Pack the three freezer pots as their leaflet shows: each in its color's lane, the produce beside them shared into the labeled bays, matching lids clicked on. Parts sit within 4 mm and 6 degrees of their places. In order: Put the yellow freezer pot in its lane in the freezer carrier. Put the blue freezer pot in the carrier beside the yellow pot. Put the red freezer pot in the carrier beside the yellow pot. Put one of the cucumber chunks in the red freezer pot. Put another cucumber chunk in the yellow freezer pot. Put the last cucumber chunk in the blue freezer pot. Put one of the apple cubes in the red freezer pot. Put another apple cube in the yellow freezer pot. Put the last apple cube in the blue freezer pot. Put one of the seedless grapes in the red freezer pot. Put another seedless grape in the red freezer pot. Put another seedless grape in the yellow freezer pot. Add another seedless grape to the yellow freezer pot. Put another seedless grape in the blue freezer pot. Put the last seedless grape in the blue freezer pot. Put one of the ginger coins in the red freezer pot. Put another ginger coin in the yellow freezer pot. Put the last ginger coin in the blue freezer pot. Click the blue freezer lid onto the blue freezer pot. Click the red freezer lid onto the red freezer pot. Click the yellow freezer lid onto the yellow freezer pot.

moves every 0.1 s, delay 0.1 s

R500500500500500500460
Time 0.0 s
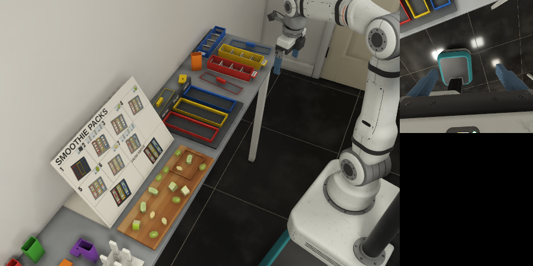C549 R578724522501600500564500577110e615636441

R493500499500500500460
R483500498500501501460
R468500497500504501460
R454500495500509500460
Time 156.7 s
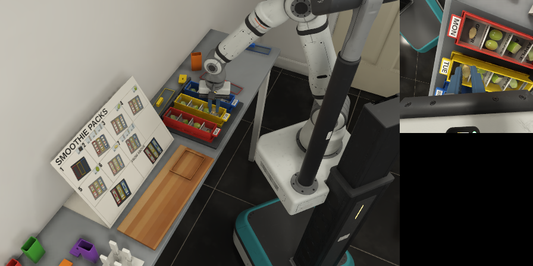C549 R517771514500600499401500511015e573642491

R526505547501521500500
R520507536501513500500
R512508524501506499500
R505506511
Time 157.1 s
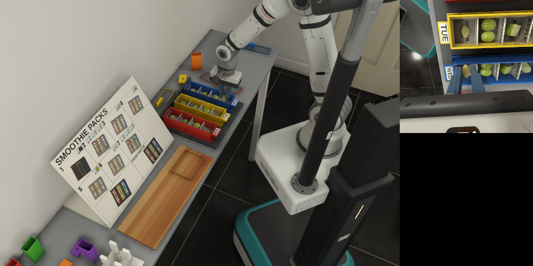C549 R527773532499600500409500541015e577642499

hold
R500500500
hold
R500500500500499500500
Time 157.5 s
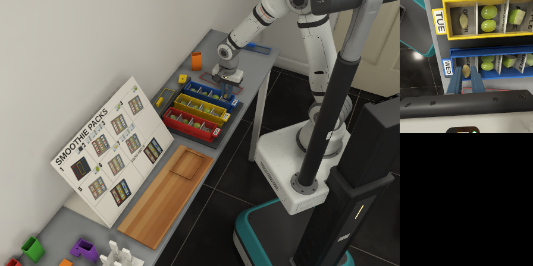C549 R528774535500600500409500542015e576643501

R500503500500493500500
R500508500500488500500
R500517500500490500500
R500525500
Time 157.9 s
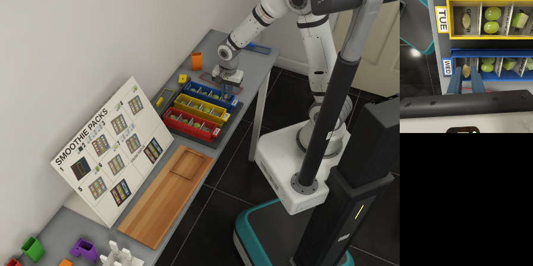C549 R528776535500600500406500534015e575643501

R500524500
R500518500500500500503
R501509500
R501504499
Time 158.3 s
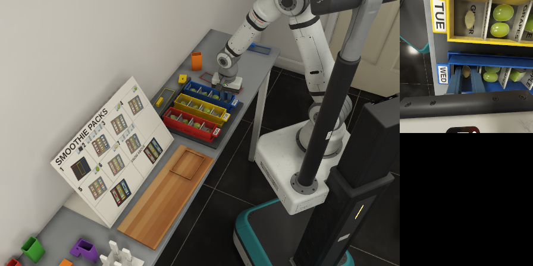C549 R528784535500600500405500530015e569647505

R500501500
hold
hold
hold
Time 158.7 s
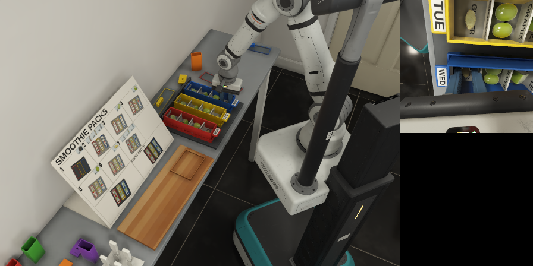C549 R528786535500600500405500530018e568647506

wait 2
R500489500
R500478500
R501469499
R499467500500500500482
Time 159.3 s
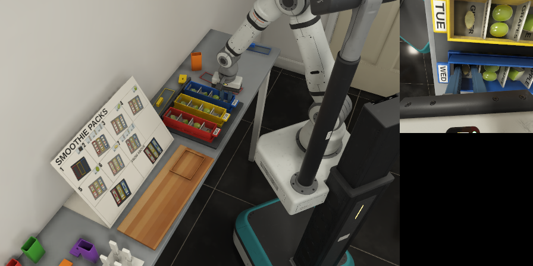C549 R528781535500600500405500530018e571646504

R491474504500501500500
R481483509500502500500
R469492515499504500500
R460495520499505500500
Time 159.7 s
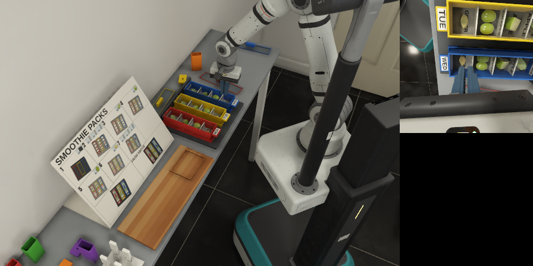C549 R525771536500600501405500531000e576643500

R456498522500506500500
R455500522500506500500
R457504521500506500500
R461507520500506500500
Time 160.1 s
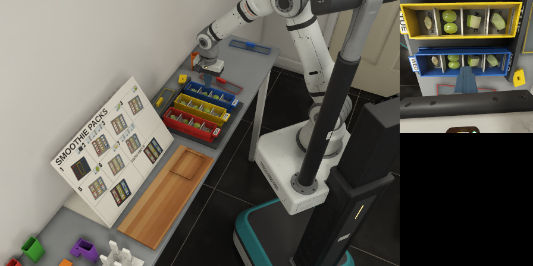C549 R508770545500600500408500539000e566649506

R471509514
R482509509501502501500
R493506504
hold
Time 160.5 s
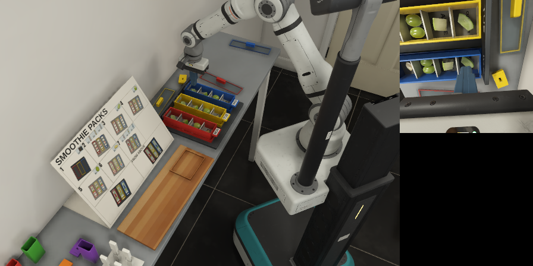C549 R495773551501600500410501544000e556656511

hold
hold
R502503499
R503508498
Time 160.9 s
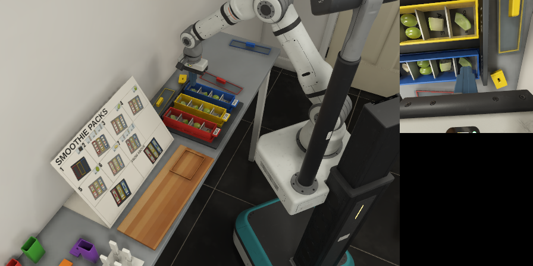C549 R495774551500600500410500544000e556657511

R503516498
R501521499
R500520500
R500514500
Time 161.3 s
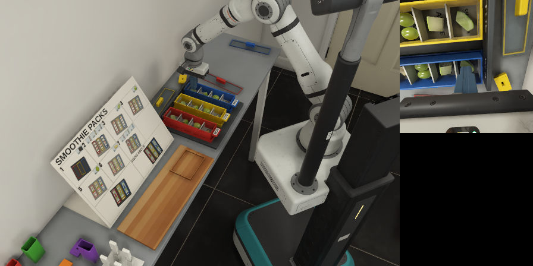C549 R496779551500600500410500544000e554658512

R500508500
hold
R500501500
hold
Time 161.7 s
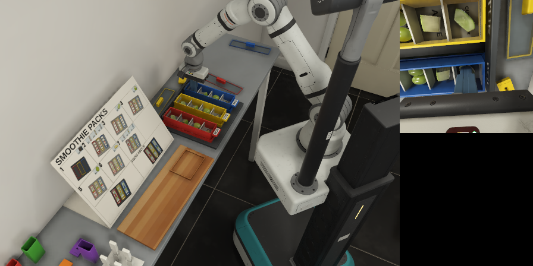C549 R496784551500600500410500544000e552660513

hold
R500501500
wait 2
R499501501
R498501501
R498501501
hold
R499501501
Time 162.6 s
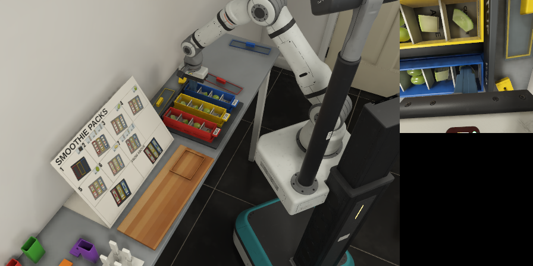C549 R495784551500600500410500544000e552661514

R499497501
R500493500
R500488500
R501485499
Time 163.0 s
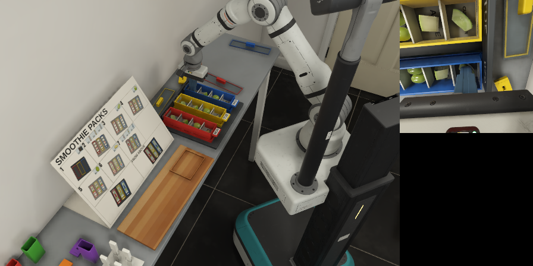C549 R495782551500600500410500544000e553660513

R500482500
R500482500
R500488500
R500496500
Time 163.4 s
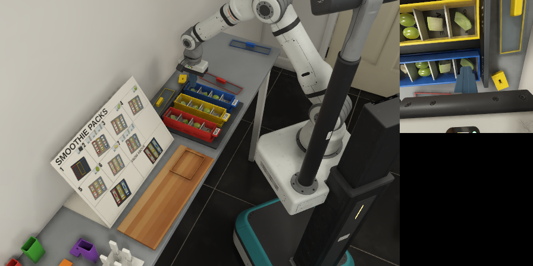C549 R495775551500600501410500544000e555657512

hold
hold
R505494506500500500540
R511489514500500500540
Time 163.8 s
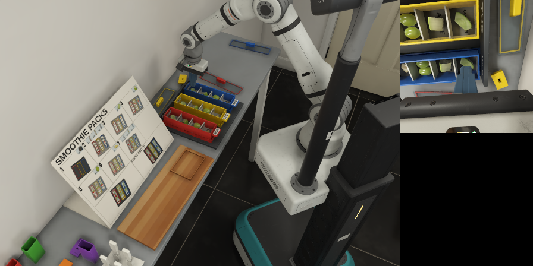C549 R495775551500600500410500544000e556657511

R521487526500500500540
R529490536500500500540
R534494543500499500540
R536496545500499500540
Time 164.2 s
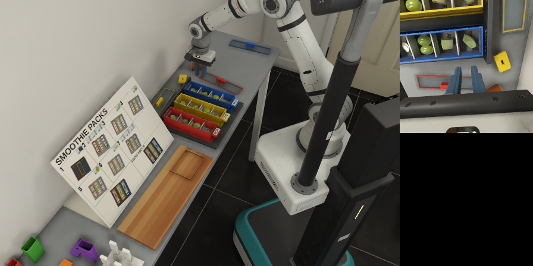C549 R504770563500600500410500544022e561655515

R536498545
R536500544500499500500
R536501544
R535500544500499499500
